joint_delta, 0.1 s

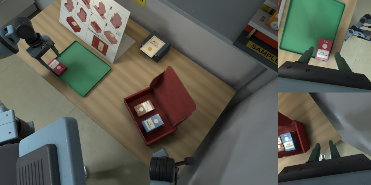R joints 144 18 -100 84 98 -81 59, 593 -52 131, 27 4 -96, 11 -99 -1, 30. L joints 121 122 -76 110 111 -94 -64, 249 587 83, 17 -25 -95, -81 -58 1, 70. Torso joints 335. Base. Camera 450 -45 1003, 15 34 -93, 94 -34 3

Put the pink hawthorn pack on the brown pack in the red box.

L496505456508488540473500 B500500500
